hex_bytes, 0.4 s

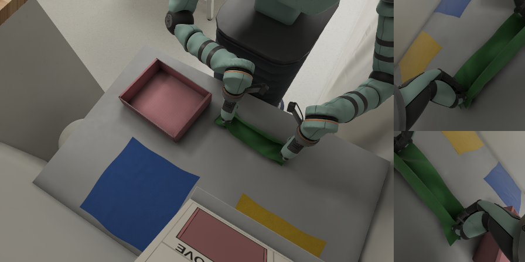R 95 771 360, 19 93 32, -47 37 -80, 0, tips 14 35 103, 17 47 105, 3 47 104. L 266 771 238, 22 93 30, 55 -37 75, 0, tips 13 -36 103, 17 -47 105, 4 -45 104. Base. Camera 1598, -3 93 36, 100 3 0

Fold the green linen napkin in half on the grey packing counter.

8017AF864800800800FF7800800800800800800800800800806856860800800800FFF800800800800800800800800800800800800
